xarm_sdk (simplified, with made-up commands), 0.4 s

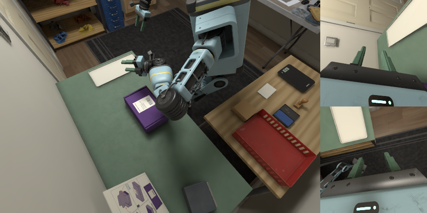R 472 -153 178, 25 24 -94, 70 -72 0, 60. L 464 248 202, 96 -11 -26, -25 2 -97, 45. Base. Camera 204 839 857, 4 -48 -87, -99 -15 4
right.set_servo_cartesian([472.5, -153.5, 178.3, 179.8, -20.1, 44.3])
right.set_gripper_position(466)
left.set_servo_cartesian([464.2, 247.5, 201.7, -104.8, -0.3, -96.2])
left.set_gripper_position(349)
base.move(0.0, 0.0, 0.0)

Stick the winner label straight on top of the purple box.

right.set_servo_cartesian([472.8, -153.0, 178.1, 179.9, -19.9, 44.3])
left.set_servo_cartesian([464.3, 248.0, 201.4, -104.9, -0.4, -96.2])
base.move(3.7, -1.1, -9.0)
